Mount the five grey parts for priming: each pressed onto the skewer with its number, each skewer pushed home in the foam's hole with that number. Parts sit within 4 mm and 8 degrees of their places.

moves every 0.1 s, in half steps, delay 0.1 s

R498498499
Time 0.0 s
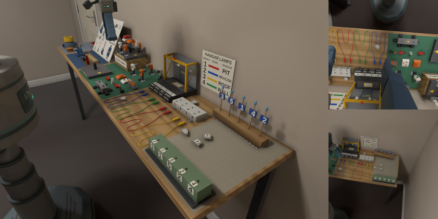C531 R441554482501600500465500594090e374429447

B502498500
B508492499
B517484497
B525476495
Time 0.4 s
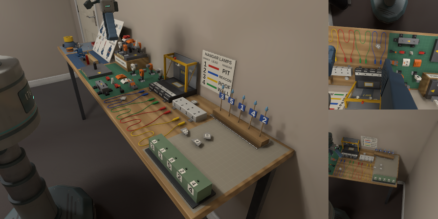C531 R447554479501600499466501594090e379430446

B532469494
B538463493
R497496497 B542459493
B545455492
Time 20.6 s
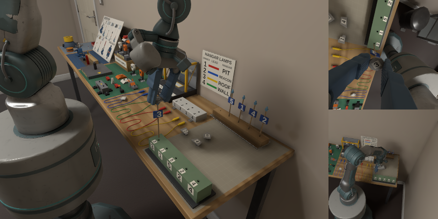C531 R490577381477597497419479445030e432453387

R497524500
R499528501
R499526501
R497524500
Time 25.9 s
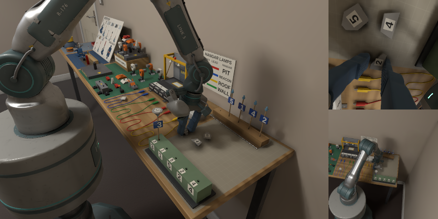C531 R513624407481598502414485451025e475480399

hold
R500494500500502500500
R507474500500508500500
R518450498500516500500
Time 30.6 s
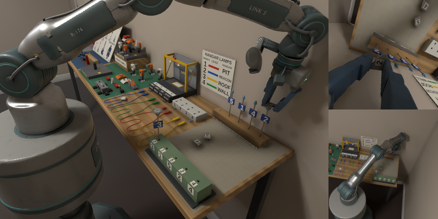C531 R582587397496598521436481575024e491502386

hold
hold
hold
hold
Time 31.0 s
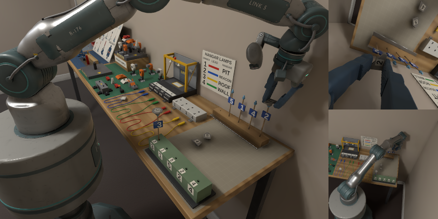C531 R582586397496598521436481575024e491501386

hold
R492474500500494500500
R482452492500484500500
R455446476500470500500
R429456460500460500500
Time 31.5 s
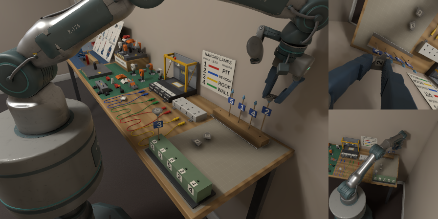C531 R578579394494598521428481567024e488496385

R415466452502454499500
R411478448500450500500
R410488446498450501500
R410490446498450501500
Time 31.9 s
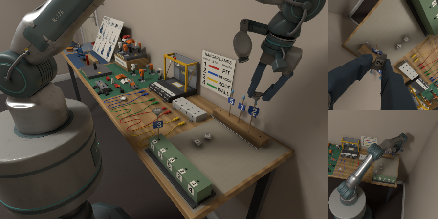C531 R559574383488598518409482537024e477482381

R408492444498450501500
R407494445498450500500
R407498445498450500500
R409498445500450502500
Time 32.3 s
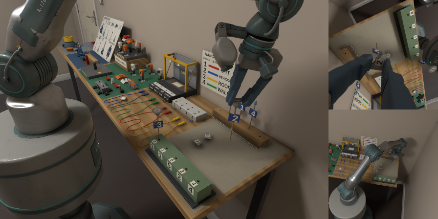C531 R540573371483598512402482501024e465471378

R409500442500450502500
R409500443498450500500
R412502446498452499500
R417502449497454501500
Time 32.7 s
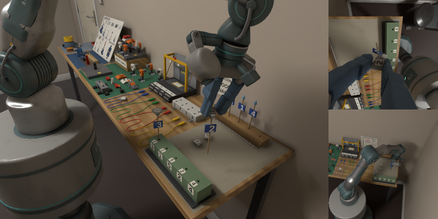C531 R521574359479598505408482465024e454463376

R433502459499462502500
R452500470500474500500
R474500484498486499500
hold
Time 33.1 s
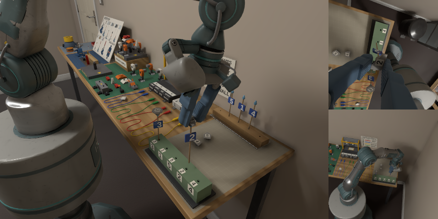C531 R510575352479598500417482447024e447460375

R497498503499500502500
R497496503
hold
hold
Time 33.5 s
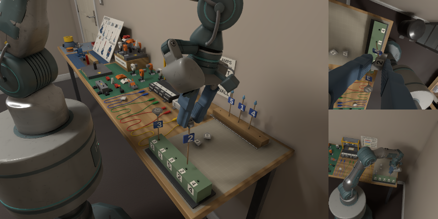C531 R510575352478598500417481447024e447460375

hold
R499498502
R499504502
R497512500
R496518499
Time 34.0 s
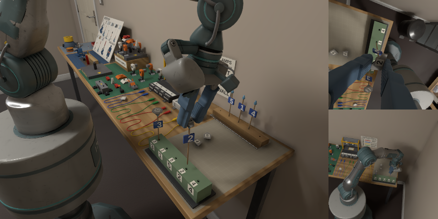C531 R510576352478598500417481447024e448461375

R497520500
R496522502
R496524502498500499500
R499526502
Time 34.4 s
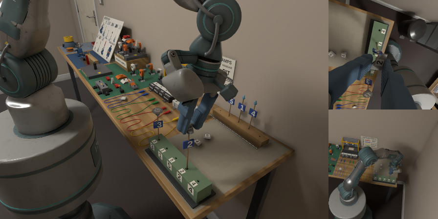C531 R510581352478598500417481447024e450462374

R499526502
R497528500
R494530501
R494526501
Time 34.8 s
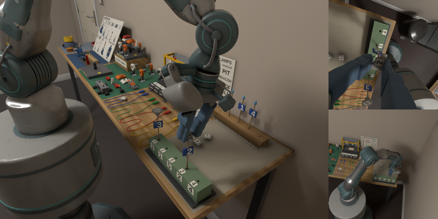C531 R510586352478598500417481447024e453463373

R496528502
R497522500
R497508500
R497502500
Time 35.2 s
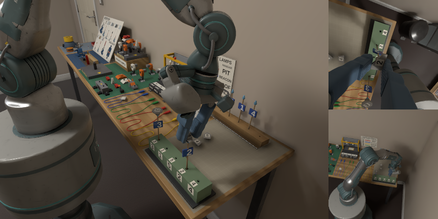C531 R510586352479598499417482447024e453463373

hold
hold
R497502500500500500513
hold
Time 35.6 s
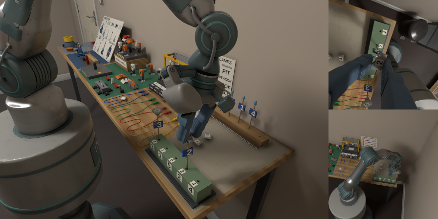C531 R510586352478598500417481447024e453463373

hold
hold
R497492503
R496468502
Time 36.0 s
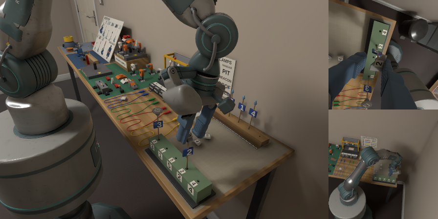C531 R510586352478598500417481447037e453463373

R491442508500504497500
R477434535500510497500
R461442566500514500500
R451466588500516500500
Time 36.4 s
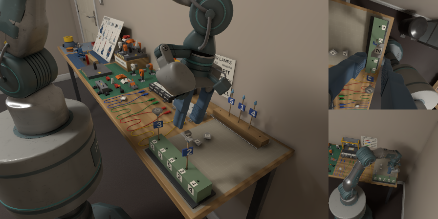C531 R506574359479598501414482453037e443458378

R446490597502518501500
R445504601502518501500
R446510599502518501500
R445516600502518501500
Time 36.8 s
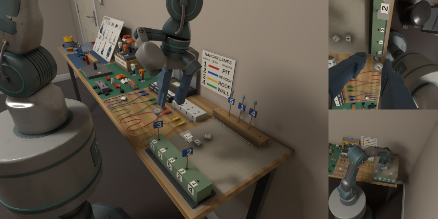C531 R495574380480598503408482464037e433453385

R446520598501518498500
R445524598501518498500
R445526598502518501500
R446528597502518501500
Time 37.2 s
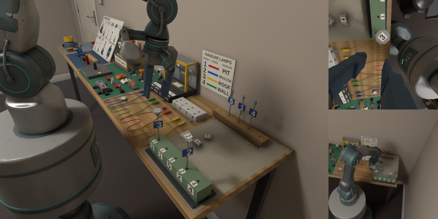C531 R483580401481598505404483477037e426452391

R447528598503520499500
R447530596503520499500
R448532595502518501500
R448534596502518500500
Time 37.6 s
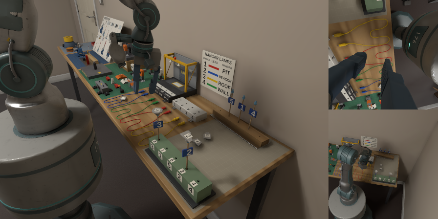C531 R473586421483598508402484490037e424451396

R447534597502518500500
R447534594502518500500
R448536594504518499500
R448538593504514500500
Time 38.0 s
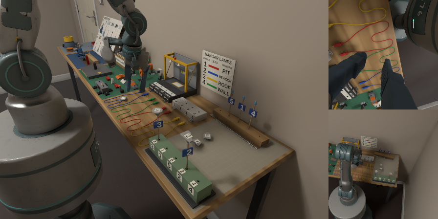C531 R462594442485598510401485503037e426453404

R447538592502508500500
R449540594
R448542592
R451544590
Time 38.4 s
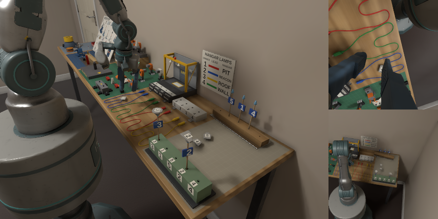C531 R450604464486598510401485507037e429457419

R453542584
R462538567
R472532545
R487518524
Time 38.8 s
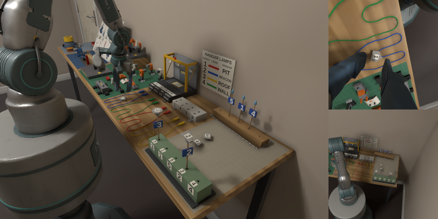C531 R443612476486598511401485507037e429463432

hold
hold
hold
hold
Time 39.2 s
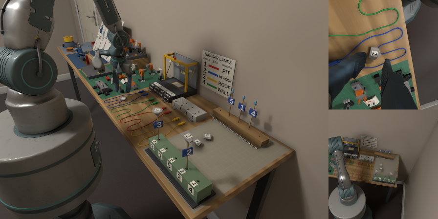C531 R443612477485598511401485507037e430464433

hold
R500498496
hold
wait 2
R498512496500500504500
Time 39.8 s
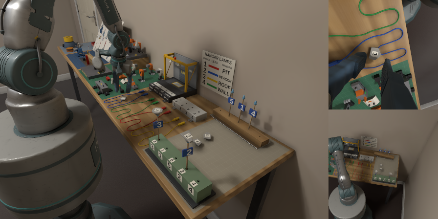C531 R443612477485598511401485507037e430464433

R498528494502500506500
R498532494
R498528496
R498522498500500500500
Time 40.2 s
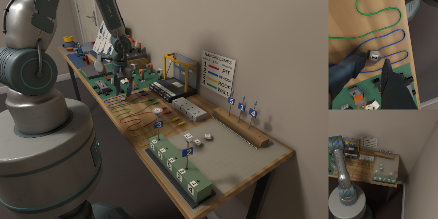C531 R443618476483598512402482507037e434468438

R498520498
R500516498
R498512498
hold
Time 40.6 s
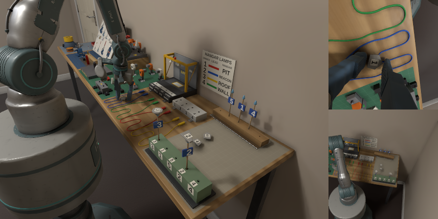C531 R443623476483598511402482507037e436470441

hold
R500498498500500500463
hold
hold
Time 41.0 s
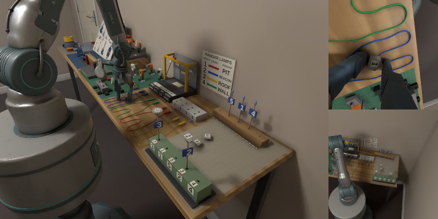C531 R443623476483598511402482507031e436470441

hold
R500494498
R506478494500502500500
R521460489500506500500
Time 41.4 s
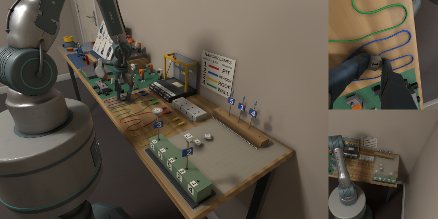C531 R443621476483598511402482507030e436469440

R547452476500512500500
R573454465500518500500
R586458459500520500500
R591460460500520500500
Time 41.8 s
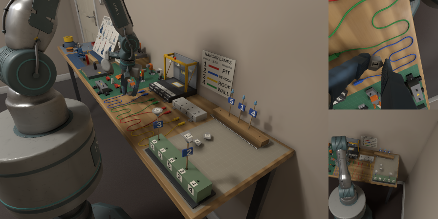C531 R457612469483598514404481519030e438464428

R590462459500520498500
R590462459498520498500
R591464457498520498500
R592464458500520500500
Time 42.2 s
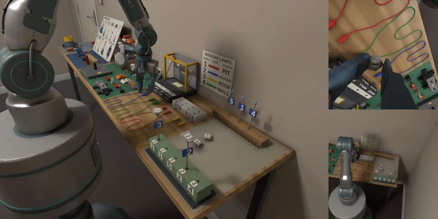C531 R477604461486598516407481533030e443462419

R591464458500520500500
R593466458500520498500
R592466459499520498500
R592466459499520498500
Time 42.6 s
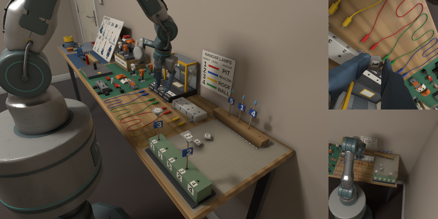C531 R497597452488598519413481546030e448463412

R592466459500520500500
R591468460500520500500
R592468460499520498500
R591468459499520498500
